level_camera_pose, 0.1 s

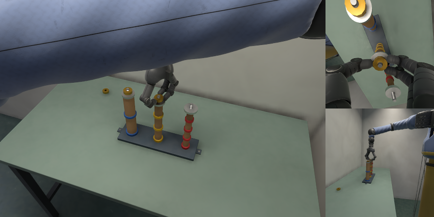R -2 608 650, 0 100 0, 66 0 75, 29, tips 0 -28 159, 15 25 161, -15 22 160. Base. Camera 859, 2 71 71, 100 -2 0
R500652412500600500566500575029t500500500i500500500m500500500 B500500500

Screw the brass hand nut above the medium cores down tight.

R500652413500600500551500586037t500497500i500504500m500507500
